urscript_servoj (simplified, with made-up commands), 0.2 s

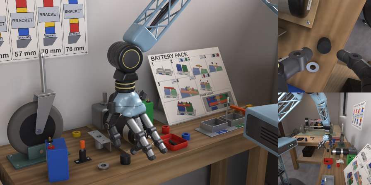R joints -13 49 50 114 -56 44 -113, 435 463 824, 0 0 -100, -87 -49 0, 45, tips 0 -35 176, 30 123 159, 0 33 178, -30 124 157. Torso joints 468. Camera -508 786 1286, 89 -35 -28, -36 -93 1
servoj([-0.2254, 0.8593, 0.8684, 1.9909, -0.9695, 0.7765, -1.9675])
rq_move(180)
set_thumb([0.000, -0.035, 0.176])
set_index([0.030, 0.123, 0.159])
set_middle([0.000, 0.033, 0.178])
set_ring([-0.030, 0.124, 0.157])
set_torso([0.468])

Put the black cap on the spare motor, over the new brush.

servoj([-0.2408, 0.8789, 0.8444, 1.9875, -0.9918, 0.7582, -1.9534])
rq_move(183)
set_thumb([0.000, -0.034, 0.176])
set_index([0.030, 0.125, 0.156])
set_middle([0.000, 0.032, 0.178])
